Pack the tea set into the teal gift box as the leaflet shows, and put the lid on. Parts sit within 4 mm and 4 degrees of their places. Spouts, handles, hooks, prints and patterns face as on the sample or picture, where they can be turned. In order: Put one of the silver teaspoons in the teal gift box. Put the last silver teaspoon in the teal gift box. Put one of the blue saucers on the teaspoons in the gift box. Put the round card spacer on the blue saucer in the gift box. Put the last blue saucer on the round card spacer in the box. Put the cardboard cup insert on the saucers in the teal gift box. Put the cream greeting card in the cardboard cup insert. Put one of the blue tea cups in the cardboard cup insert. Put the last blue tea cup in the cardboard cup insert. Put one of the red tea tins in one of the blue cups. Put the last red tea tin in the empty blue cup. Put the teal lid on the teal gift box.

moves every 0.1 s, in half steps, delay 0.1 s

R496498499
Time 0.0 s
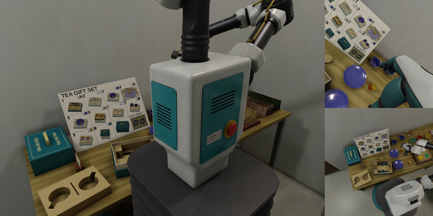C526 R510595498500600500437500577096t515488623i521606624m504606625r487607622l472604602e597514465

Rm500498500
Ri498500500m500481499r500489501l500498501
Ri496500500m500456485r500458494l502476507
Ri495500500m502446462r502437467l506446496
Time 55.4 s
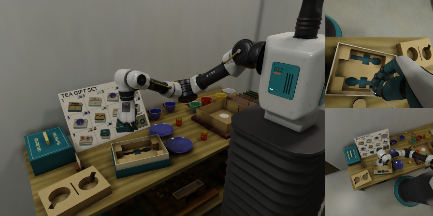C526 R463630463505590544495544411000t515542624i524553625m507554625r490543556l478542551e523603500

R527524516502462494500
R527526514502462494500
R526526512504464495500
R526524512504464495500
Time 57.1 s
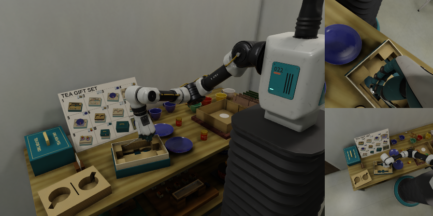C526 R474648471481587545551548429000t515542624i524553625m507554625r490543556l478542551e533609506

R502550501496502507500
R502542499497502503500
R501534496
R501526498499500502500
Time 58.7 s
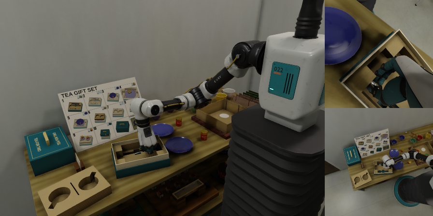C526 R475663471477588542547547425014t515533624i524561626m507562625r490541558l478541553e540614505

R503478490t501500500r500499505l501498503
R502466492t500501500r500499505
R502472494r500500502
Rr500500501l500500501
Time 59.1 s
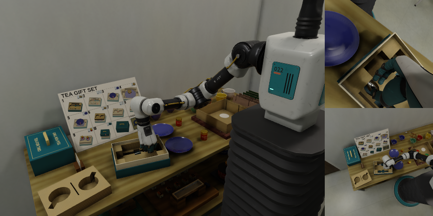C526 R475659469477588542547547425016t515531624i524562625m507562625r490540565l479538557e539613505

R502496499r500500501
Rl500501501
hold
R501486498l500501501
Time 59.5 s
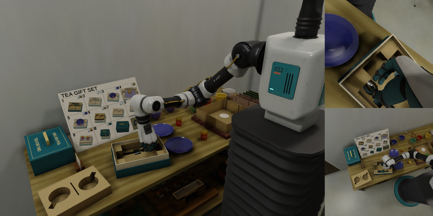C526 R475658469477588542547547425015t515532624i524562625m507562625r490540566l479538559e538613506

R499462498499496502500
R490450499500488508500
R475456499502478515500
R463470500501472517500
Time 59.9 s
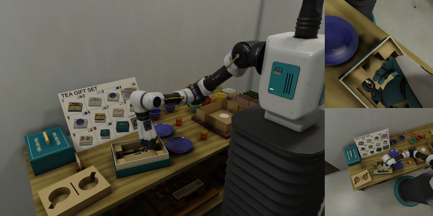C526 R474652469474588541548548427015t515532624i524562625m507562625r490540566l478539559e536609509

R457476498501470519500
R456480500501468519500
R457480498501468519500
R454482499501468519500
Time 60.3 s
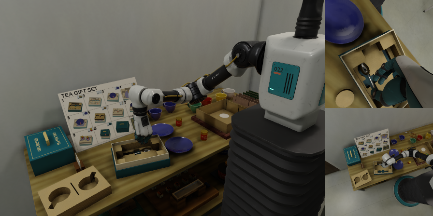C526 R465647469455583534556555438015t515532624i524562625m507562625r490540566l478539559e534608508

R454482499498468520500
R456484502496468520500
R456484502497468518500
R456486502497468518500
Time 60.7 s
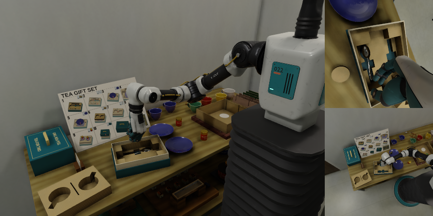C526 R455644468438576521560563451015t515532624i524562625m507562625r490540566l478539559e533606509

R454486499497468518500
R456490502497468518500
R456498500495468517500
R466502501496474513500
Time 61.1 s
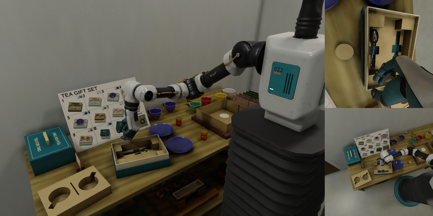C526 R445642468427568504562569463015t515532624i524562625m507562625r490540566l478539559e531604510

hold
hold
hold
hold
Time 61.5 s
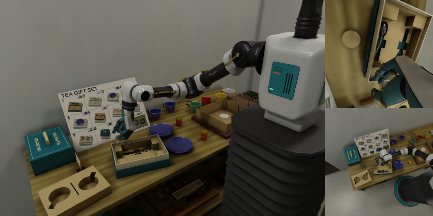C526 R440642468423563494562572469015t515532624i524562625m507562625r490540566l478539559e531603511

hold
Rt500498500i500502500
Rt500489502i500513503m499493494
Rt500474502i497528502m498482476
Rt500464500i493535499m499481459
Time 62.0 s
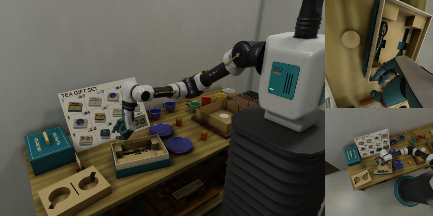C526 R440642468423563494562572469024t515525626i524571628m506557621r490540566l478539559e531603511

Rt500468497i494529496m500493463
Ri497515496m501501479
Ri497506498m501500493
Rm501499495
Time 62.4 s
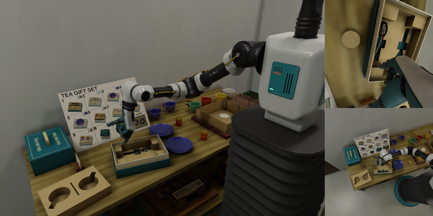C526 R440642468423563494562572469070t515490624i517605624m506544579r490540566l478539559e531603511

hold
hold
R500520500
R498540499501498498500
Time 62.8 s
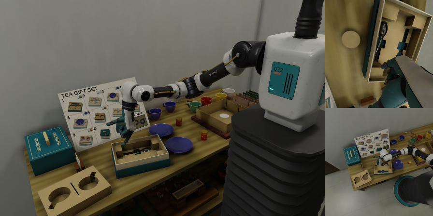C526 R440642468423563494562572469071t515488623i515606624m506543574r490540566l478539559e531603511

R500548500
R500540500
R502534499
R502528499
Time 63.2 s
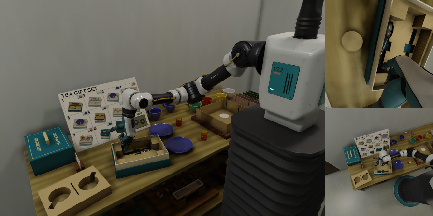C526 R440652468424564493563572470071t515488623i515606624m506543574r490540566l478539559e532608507

R502522499
R502518501
R501514498
R501510498
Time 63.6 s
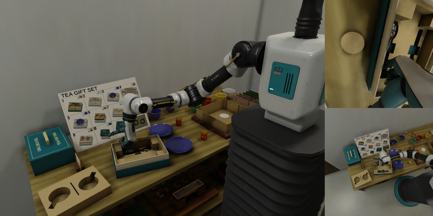C526 R440657468424564493563572470071t515488623i515606624m506543574r490540566l478539559e534610504

R501504498
R502502501
R502498501
R500494500i502503499
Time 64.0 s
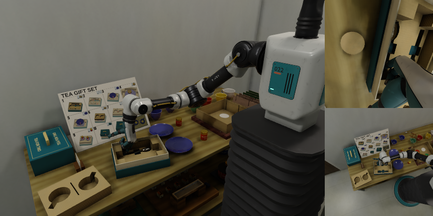C526 R440658468424564493563572470070t515488623i514603624m506543574r490540566l478539559e534611503

R500488500i502504499
R502480501i502503499
R502464499
R502448499i499499500
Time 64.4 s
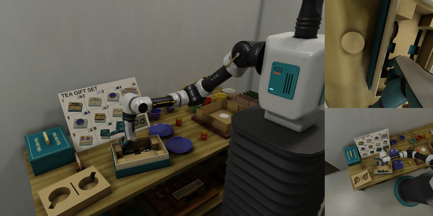C526 R440656469424564493563572470072t515488623i516607623m506543574r490540566l478539559e533610505

R502432499
R502428499
R501450498
hold
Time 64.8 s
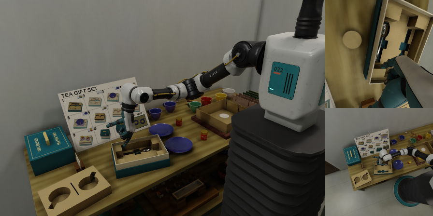C526 R440643469423564494563572470071t515488623i515606623m506543574r490540566l478539559e531604510

hold
hold
R502496499
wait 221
R497484497499516496500
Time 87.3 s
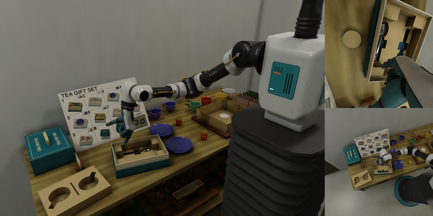C526 R440642469424564493563572470071t515488623i515606623m506543574r490540566l478539559e530603510

R492470498498530493500
R489462495496538491500
R489464495495538490500
R488464497494540492500
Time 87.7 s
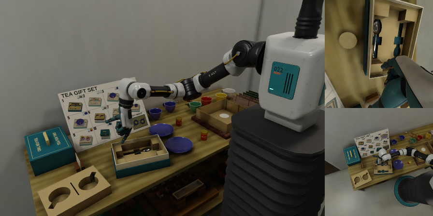C526 R438638469426567505560569459071t515488623i515606623m506543574r490540566l478539559e527604506

R488466499494538492500
R488464499494538492500
R488464499494538492500
R488464497492538493500
